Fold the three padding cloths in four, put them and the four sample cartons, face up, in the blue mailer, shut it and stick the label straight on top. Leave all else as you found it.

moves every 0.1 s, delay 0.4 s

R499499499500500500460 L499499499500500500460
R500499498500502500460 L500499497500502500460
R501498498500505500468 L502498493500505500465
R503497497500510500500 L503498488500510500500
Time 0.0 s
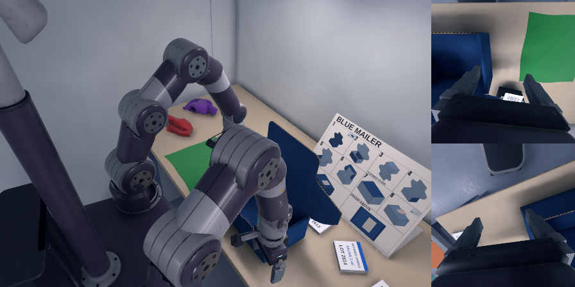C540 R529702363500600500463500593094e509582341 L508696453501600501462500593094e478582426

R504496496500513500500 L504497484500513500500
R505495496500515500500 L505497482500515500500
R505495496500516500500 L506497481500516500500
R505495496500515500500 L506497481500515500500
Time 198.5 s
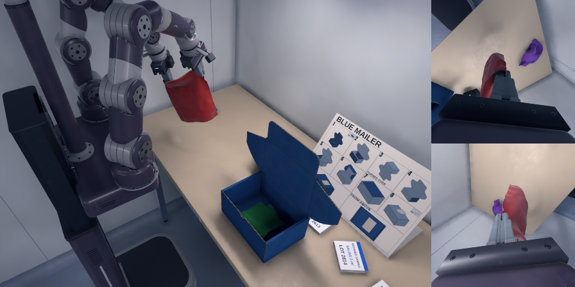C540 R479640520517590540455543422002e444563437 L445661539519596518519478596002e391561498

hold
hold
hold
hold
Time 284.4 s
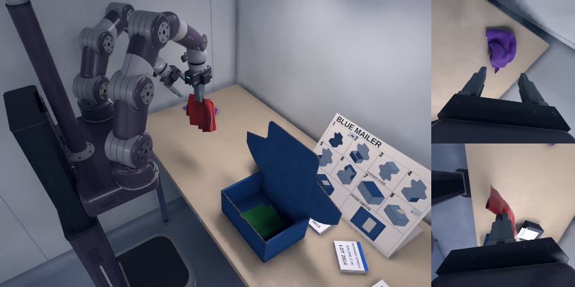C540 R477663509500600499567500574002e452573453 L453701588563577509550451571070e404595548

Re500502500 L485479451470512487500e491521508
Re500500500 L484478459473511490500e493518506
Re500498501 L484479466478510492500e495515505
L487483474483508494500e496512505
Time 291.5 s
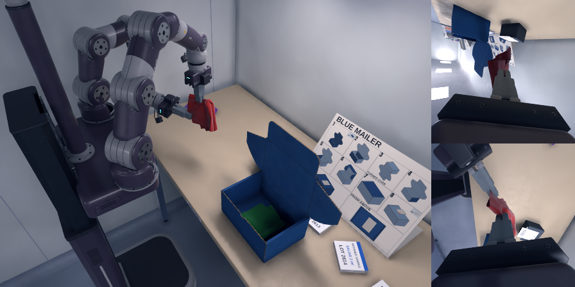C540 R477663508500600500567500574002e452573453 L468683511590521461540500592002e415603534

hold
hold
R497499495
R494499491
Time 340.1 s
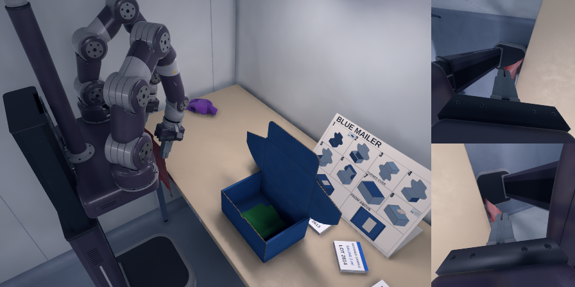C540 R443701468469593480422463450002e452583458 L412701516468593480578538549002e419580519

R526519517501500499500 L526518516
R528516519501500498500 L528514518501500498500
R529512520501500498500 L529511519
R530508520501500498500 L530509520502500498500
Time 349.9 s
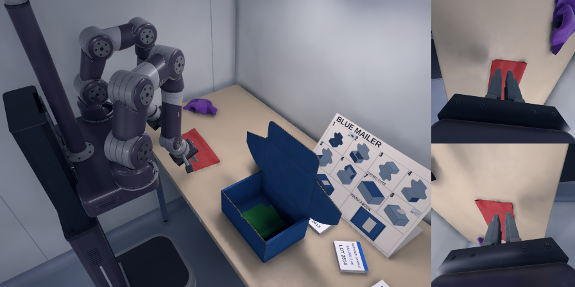C540 R469719482522586545421543457028e459600462 L440720534541586530573450546013e427602525

R507489497512502510500
R506490497512502509500
R505492497512502510500
R505492497511501511500
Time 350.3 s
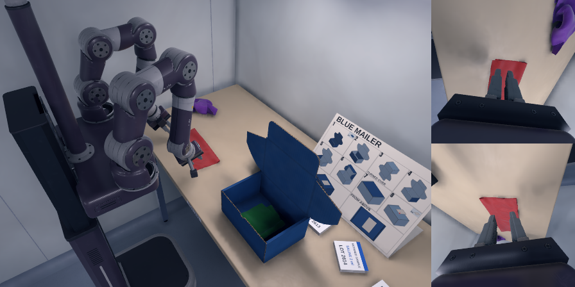C540 R472714480514581557415539466030e469599453 L440720534541586530573450546013e427602524

R505492497511501510500
R505492497512501510500
R504492497512501511500
R503493497511502511500
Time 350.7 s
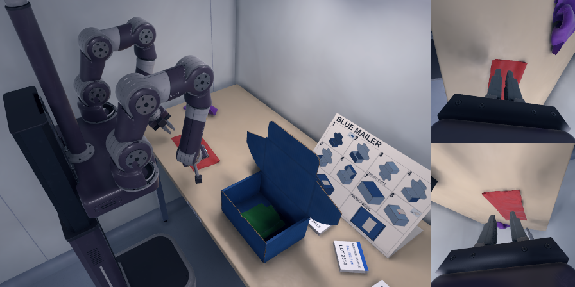C540 R475710479506572570409533474030e481602442 L440720534541586530573450546013e427602524

R503493496511502510500
R503493496511501510500
R503494497511501510500
R503495498511501510500
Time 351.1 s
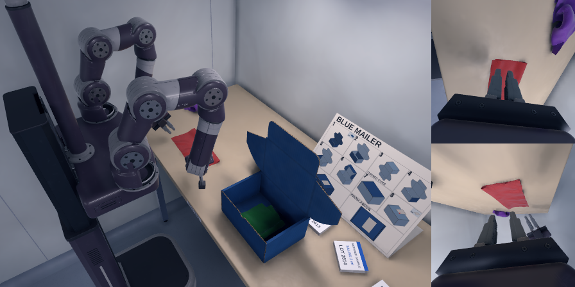C540 R478707477496557582404521482030e490606433 L440720534541586530573450546013e427602524

R502496498509501508500
R500497498506501506500
hold
R499499499501500501500
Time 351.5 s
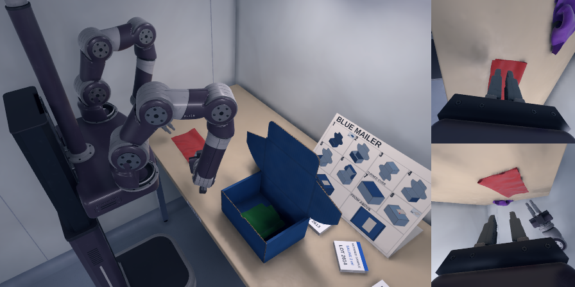C540 R479704476491541591401508486030e497613425 L440720534541586530573450546013e427602524

R499499500501500500500
hold
hold
L503501499
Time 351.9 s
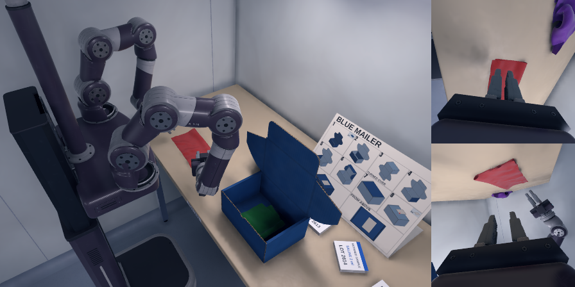C540 R480703475488531594401500488030e500618421 L440720534541586530573450546013e427602524

L510504499498500502500
L521509497494501504500
L532512494491502505500
L540513490490503507500
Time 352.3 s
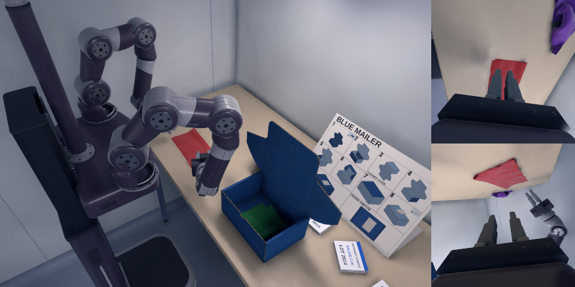C540 R480703475488530595401500488030e500619421 L440720534541586530573450546013e427602524

L546511484490503510500
L550507478490502511500
L550502473490502512500
L546497469491502513500
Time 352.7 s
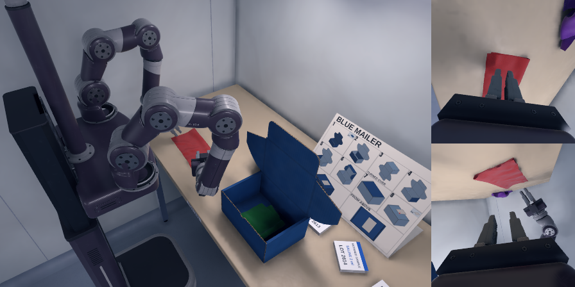C540 R480703475489530595401500488030e500619421 L450724532536590522576457549013e432603521

L539493467494502513500
L532490466496502511500
L523490471497502509500
L515492479497501506500
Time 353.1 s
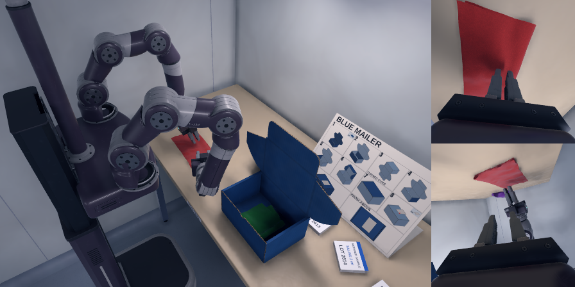C540 R480703475489530595401500488030e500618421 L471727523520598508583478551013e443604513

L507495489498500503500
hold
hold
hold
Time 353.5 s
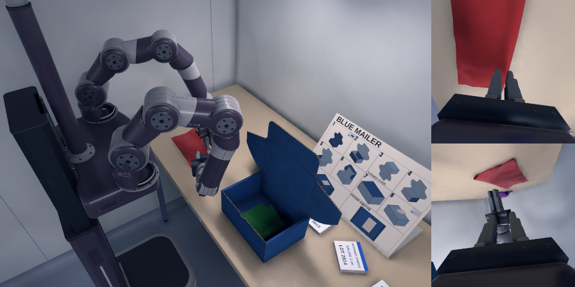C540 R480703475489530595401500488030e500618421 L485724509502600502587497549013e450606502

L499499500
hold
hold
L498499501
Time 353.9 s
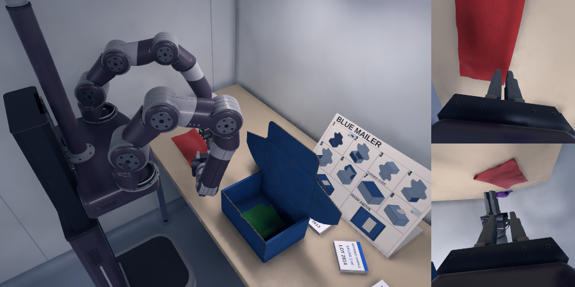C540 R480703475488530595401500488030e500618421 L487723506499600500587500549013e451607501

hold
hold
L498503500500500500525
L498507500
L499510500
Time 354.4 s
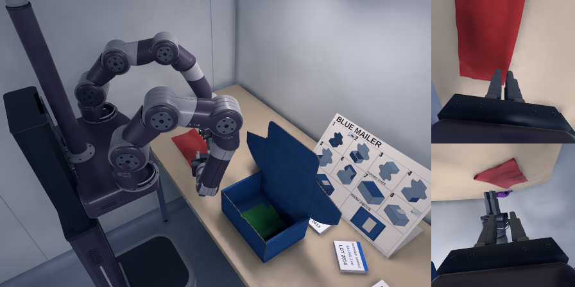C540 R480703475488530595401500488030e500619421 L487723506500600500587500549013e451607501

L499513500
L498514500500500499500
L498514501
L498511501
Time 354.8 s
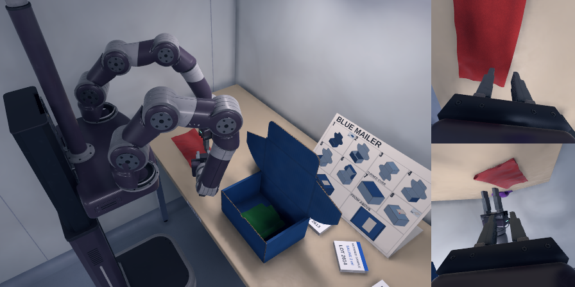C540 R480703475488530595401500488030e500619421 L487725506500600500587500549038e451608501

L499507500
L499503500
hold
hold
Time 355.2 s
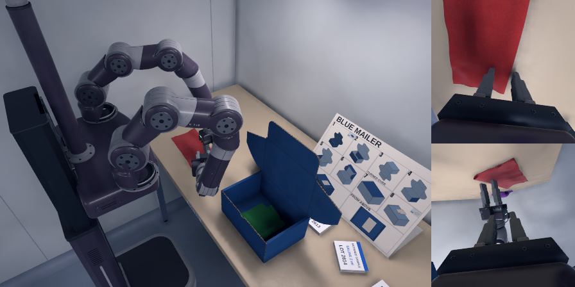C540 R480703475488530595401500488030e500618421 L487731506500600500587500549038e453613501

hold
L499500500
L499501500
L499502500
L499502500
L498502500
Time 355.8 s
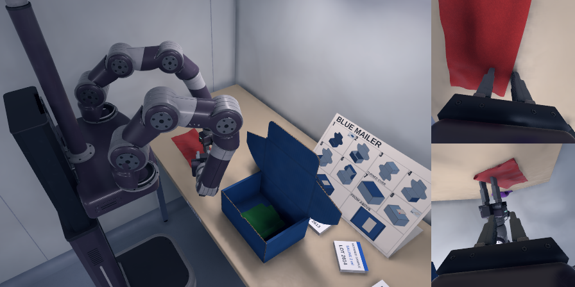C540 R480703475488530595401500488030e500618421 L487733506500600500587500549038e454615502

hold
hold
L499502500500500500497
hold
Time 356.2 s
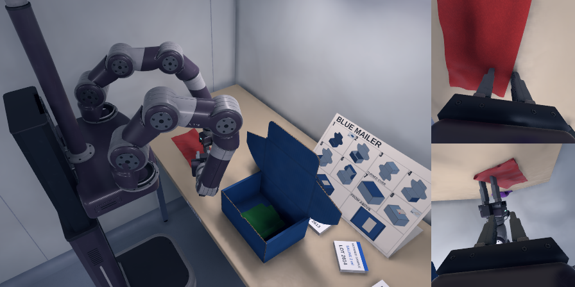C540 R480703475488530595401500488030e500618421 L487734506500600500587500549038e454615502

L498501500
L498501500500500499497
hold
L499502501500500500497
hold
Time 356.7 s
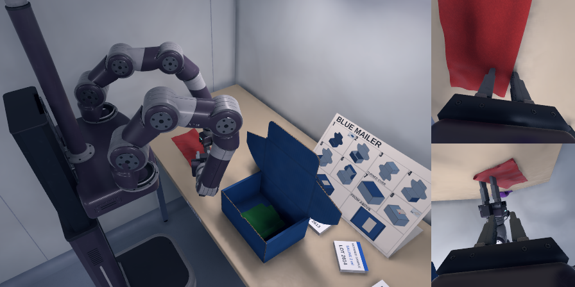C540 R480703475488530595401500488030e500619421 L487734506500600500587500549035e454616502

L499501500501500500497
hold
L498502500500500499497
hold
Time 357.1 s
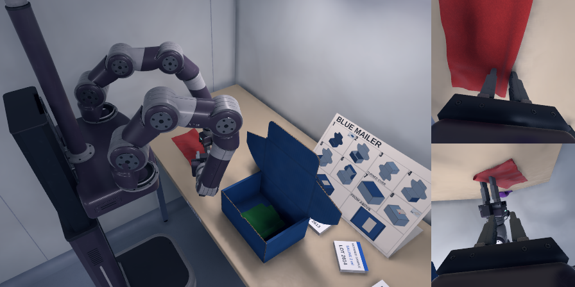C540 R480703475488530595401500488030e500619421 L487734506500600499587500549029e454616502

L498501501500500500497
hold
L499502500500500500497
hold
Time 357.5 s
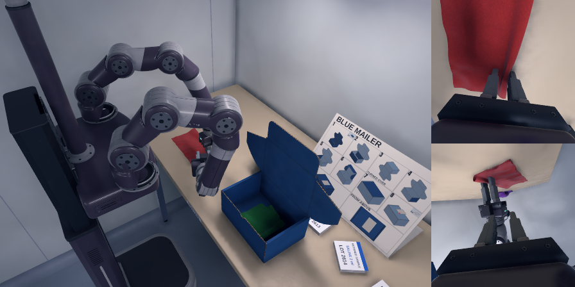C540 R480703475488530595401500488030e500619421 L487734506500600500587500549023e454615502

L498501500500500499497
hold
L499502500500500500497
hold
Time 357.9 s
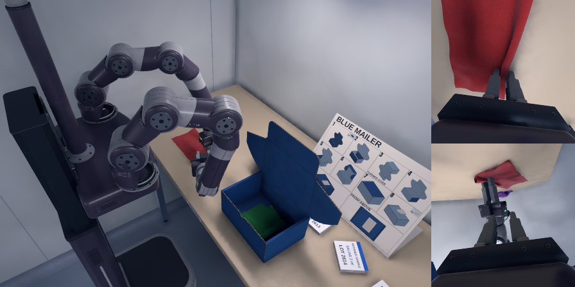C540 R480703475488530595401500488030e500619421 L487734506500600500587500549018e454615502

L498501501500500500497
hold
L498502500
hold
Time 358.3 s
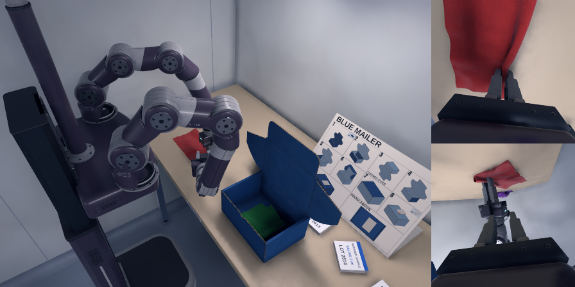C540 R480703475488530595401500488030e500619421 L487734506500600500587500549013e454615502

hold
hold
hold
L498501500
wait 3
L498502500500500500494
L498502500500500500494
L498502500500500500495
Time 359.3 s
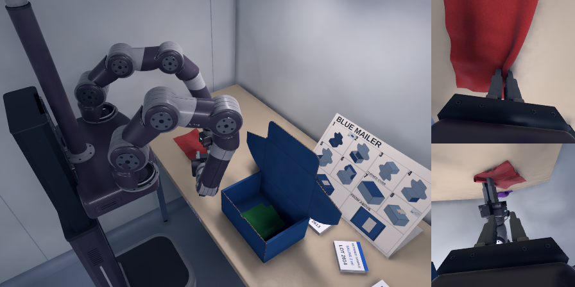C540 R480703475488530595401500488030e500619421 L487734506500600500587500549011e454615502

L499502500500500500495
hold
hold
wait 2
L498495500500501500500
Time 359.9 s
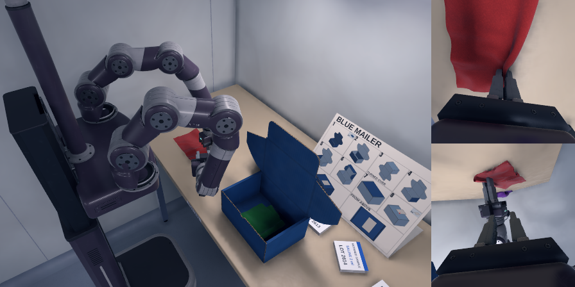C540 R480703475488530595401500488030e500619421 L487734506500600500587500549009e454615502

L496490500500502500500
L495484500500502500500
L493478499500503500500
L494475499500503500500
L494476500500503501500
L494476501500505501500
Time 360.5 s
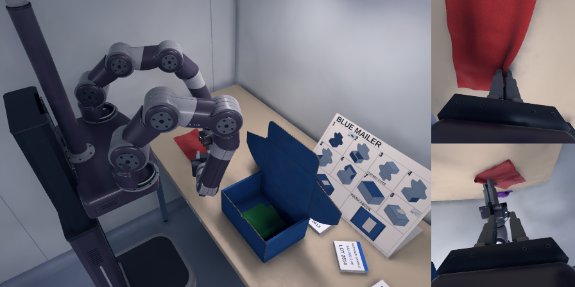C540 R480703475488530595401500488030e500619421 L487732506500600500588500548009e453613501

L494476501500506500500
L493476501500506500500
L493476502500507501500
L493476502500507501500
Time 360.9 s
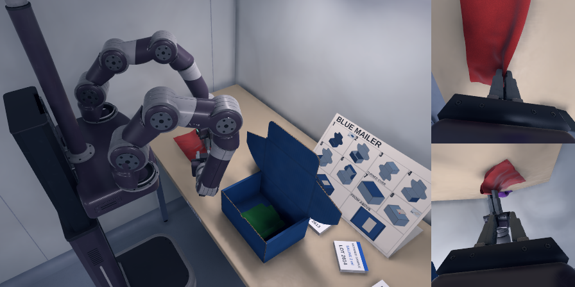C540 R480703475488530595401500488030e500618421 L485723506501600500590499544009e449605501

L493476502500506500500
L493476503500506500500
L493477503500506501500
L494482502500505501500
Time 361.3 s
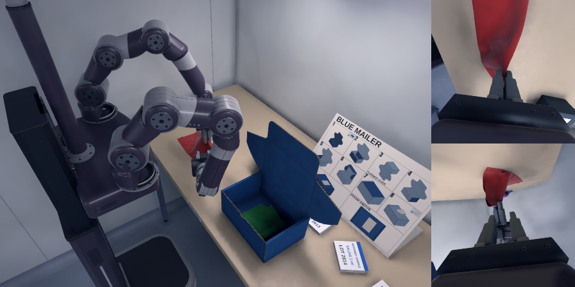C540 R480703475488530595401500488030e500619421 L482711506501600500594499534009e444596501

L496487502500504500500
L497493501
hold
hold
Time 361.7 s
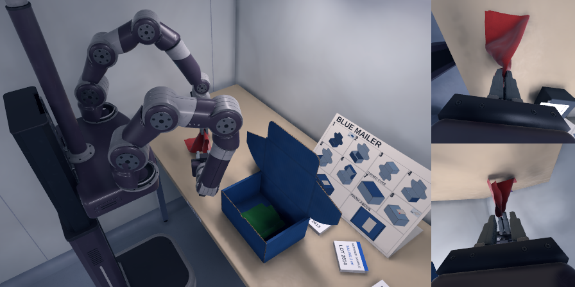C540 R480703475488530595401500488030e500619421 L479701507500600500597499525008e438588501

hold
hold
hold
hold
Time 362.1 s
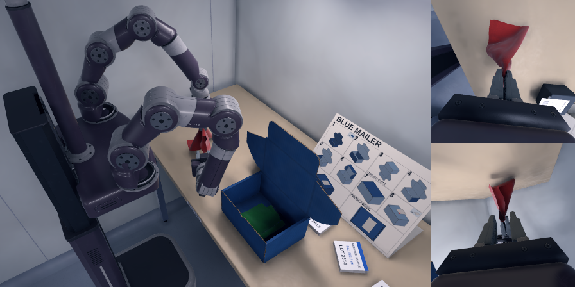C540 R480703475488530595401500488030e500619421 L478697508500600500598500522008e436586501

hold
hold
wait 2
R498498504502501500514 L499495501
R498497508505503500500 L500491502
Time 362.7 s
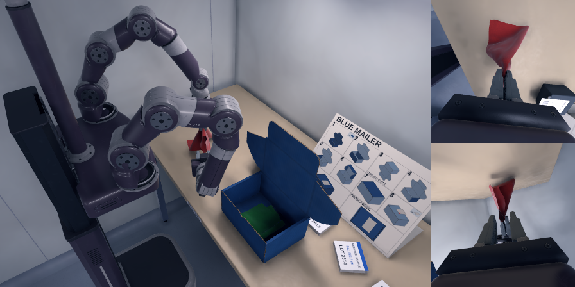C540 R480703475488530595401500488030e500618421 L478697508500600500598500522008e436586501

R497495512509506500500 L501487504
R497494515511508501500 L502484504
R498494516511508501500 L502483504
R497494515511507500500 L501483504
R497495512510506500500 L501486503
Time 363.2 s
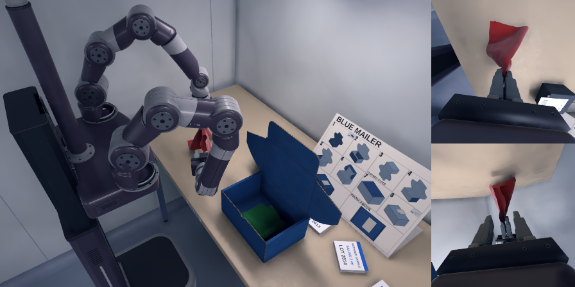C540 R480702477490527596401501490044e500620423 L479696508501600500598499522008e435585501

R498496509507505500500 L500490502
R499498504504503500500 L499495501
hold
hold
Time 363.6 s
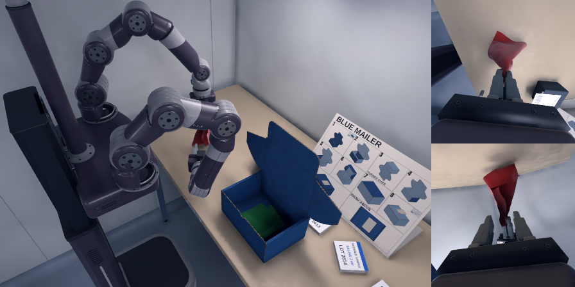C540 R480700484501511599400501501044e499629431 L480688510501600500598499522008e432581501

R499499500
hold
hold
hold
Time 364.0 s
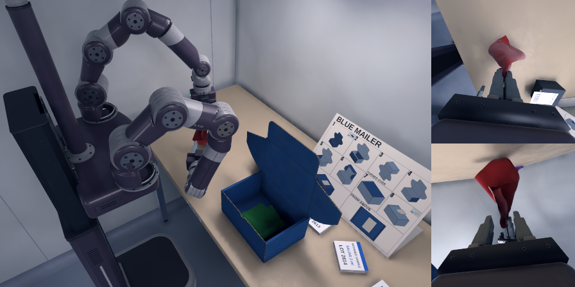C540 R480699486505504600400500505044e497633435 L480686511500600500598500522008e431580501

L499499500
hold
hold
hold
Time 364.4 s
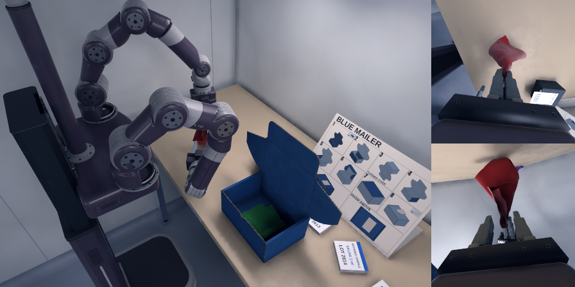C540 R480699486505503600400500505044e497633435 L480686511500600500598500522008e431581501

hold
R498499500
hold
hold
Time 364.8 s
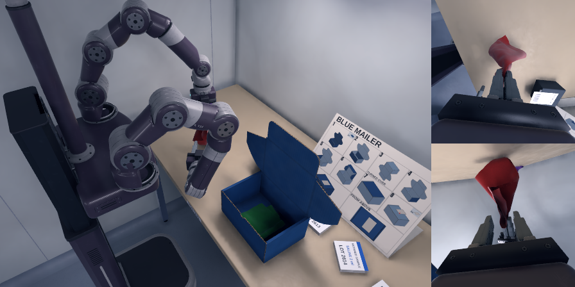C540 R480699486505503600400500505044e497633435 L480686511500600500598500522008e431581501

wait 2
R499499505
R499499510
R499500516
R499501519
R500500521
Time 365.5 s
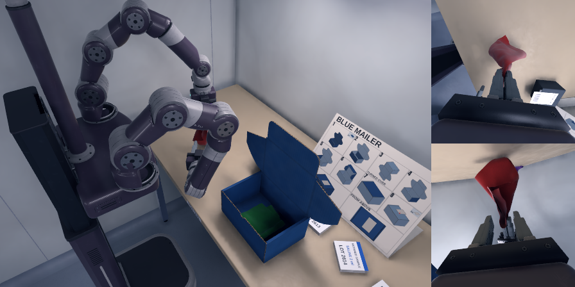C540 R479699487505503600400500505044e497633435 L480686511500600500598500522008e431581501

R500500521
R499500520
R500500520
R500500516
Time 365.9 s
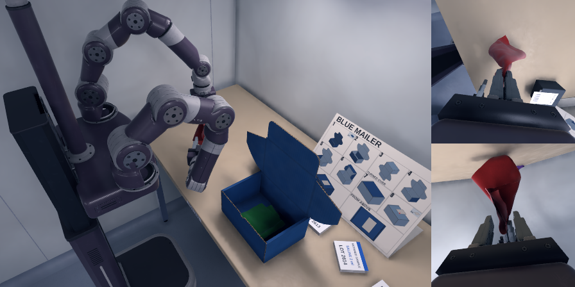C540 R480700494505503600400500505044e494633443 L480686511500600501598500522008e431581501

R499500511
R499500505
hold
hold
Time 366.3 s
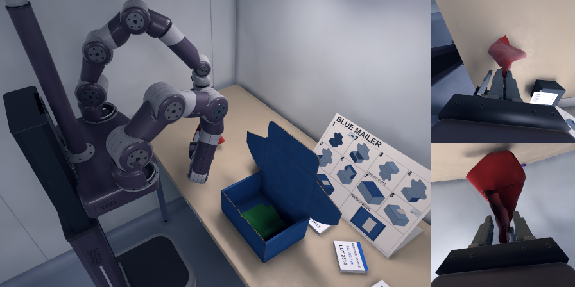C540 R480700503505503600400500505044e490632453 L480686511500600501598500522008e431581501

hold
R499499500
R499499500500500500460
R499499500500500500460
R499499499500500500468
hold
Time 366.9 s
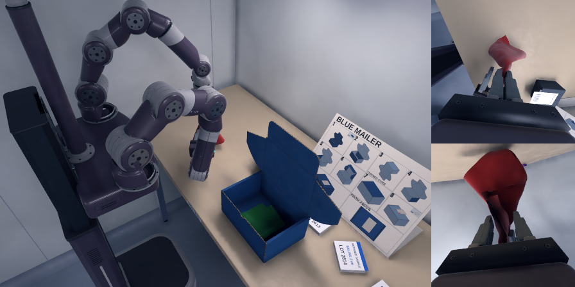C540 R481700506505503600400500505044e488631456 L480686511500600500598499522008e431581501

hold
R499499500
hold
hold
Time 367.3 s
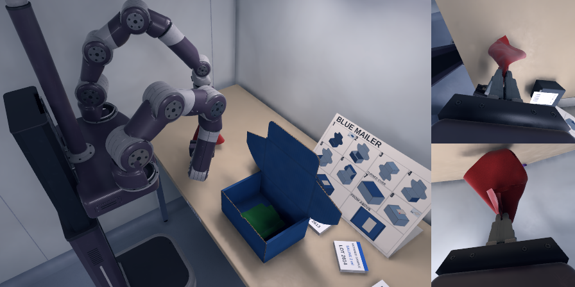C540 R481700506505503600400500505002e488631456 L480686511500600500598499522008e431581501

hold
hold
hold
hold
L499499500500500500524
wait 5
L499490500500499500500
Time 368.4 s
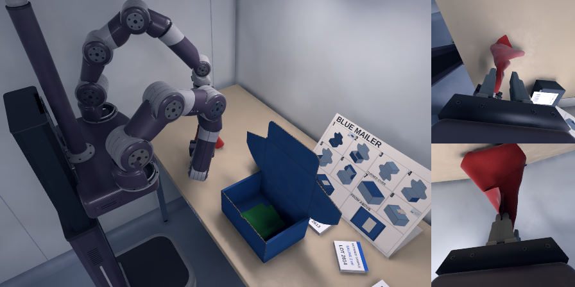C540 R481700506505503600400500505002e488631456 L480686511500600500598500522032e431581501

L498480501499497500500
R499499499498501500500 L495477505499493500500
R499499499496501500500 L492479511500488501500
R500497498495501500500 L490485519500484501500
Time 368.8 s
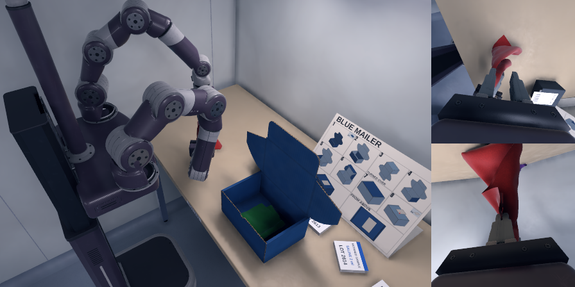C540 R481700506505503600400500505002e488631456 L480686511500600500598500522032e431581501

R501495497495501500500 L489492526500482500500
R501494496495501499500 L488496530500482500500
R501493495494501499500 L487498531501482501500
R502492495493503500500 L489499528501481501500
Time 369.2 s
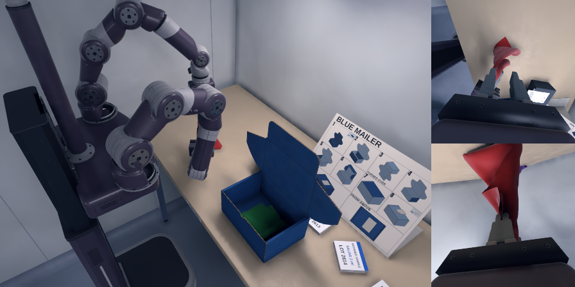C540 R480700505506506600400500506002e487630456 L479677514500600500595500532032e426576502

R502491495493504500500 L491499523501481500500
R501491495492505500500 L493500519501482500500
R501490495491507500500 L495501517501482500500
R501489495491508500500 L495502516500482500500
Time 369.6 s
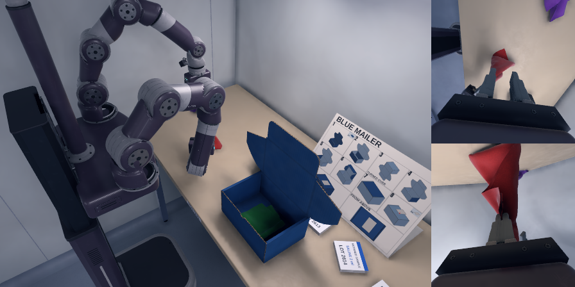C540 R481698504508515599400501508002e487622454 L474675527500600499582501557032e423575507

R501488495491507500500 L495502515500482500500
R501487494491507500500 L496503515501481500500
R502486494491508500500 L497503514501481500500
R502486494490508500500 L497503513501482500500
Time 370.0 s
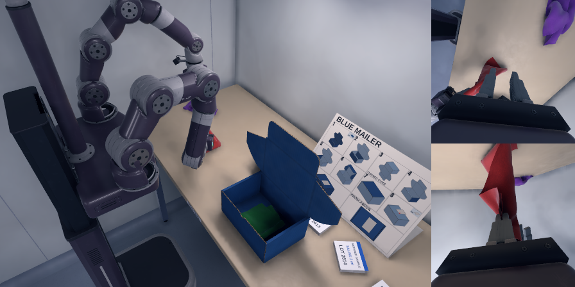C540 R482694501516527595401502516002e483611454 L471675536500600500562500578032e422576512

R502486494490507500500 L498504513500482500500
R503487493491507500500 L498504512500482500500
R504487493491508500500 L498503512501482500500
R503487493491508502500 L498503512501482500500
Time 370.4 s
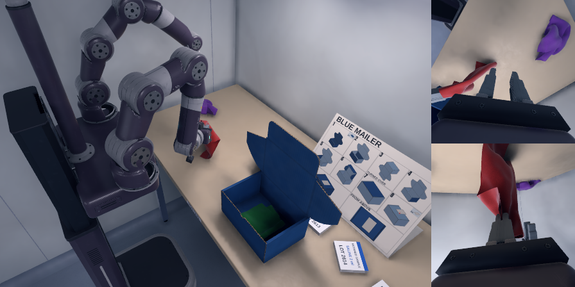C540 R483688499526540588404504527002e474598454 L470677543500600499537501593032e423578516

R503487492492507505500e480474479 L498503512500482500500
R504488491493507506500e481477474 L498503512500482500500
R505488490492507506500e482480474 L498504511501482500500
R505487490492507506500e484481476 L499504511501482500500
